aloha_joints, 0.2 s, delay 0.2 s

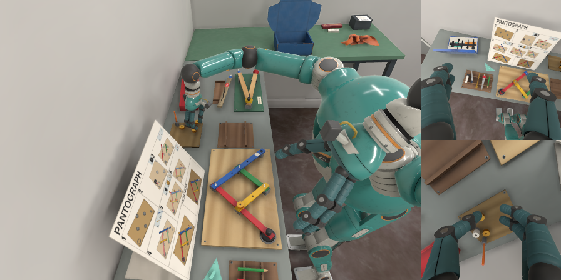R joints 101 60 -63 79 91 -96 -15, 591 -228 99, -1 2 -100, 54 84 1, 30, tips 0 -24 145, 12 23 146, -12 23 147. L joints 89 132 -19 116 -59 82 -55, 378 376 435, 68 -2 -73, 3 -100 6, 126, tips 0 75 145, 12 -74 147, -12 -74 147. Torso joints 408. Base. Camera 504 652 809, 3 -73 -68, -100 2 -6
[1.560, 2.306, -0.334, 2.024, -1.038, 1.433, -0.968, 1.00, 0.000, 0.075, 0.145, 0.012, -0.074, 0.147, -0.012, -0.074, 0.147, 1.760, 1.042, -1.096, 1.380, 1.584, -1.679, -0.265, 0.24, 0.000, -0.024, 0.145, 0.012, 0.023, 0.146, -0.012, 0.023, 0.147, 0.408, 0.000, 0.000, 0.000]

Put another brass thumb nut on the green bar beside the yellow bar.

[1.560, 2.306, -0.335, 2.024, -1.038, 1.432, -0.969, 1.00, 0.000, 0.075, 0.145, 0.012, -0.074, 0.147, -0.012, -0.074, 0.147, 1.740, 1.073, -1.133, 1.252, 1.581, -1.637, -0.765, 0.24, 0.000, -0.023, 0.145, 0.012, 0.023, 0.146, -0.012, 0.022, 0.146, 0.408, 0.000, 0.000, 0.000]
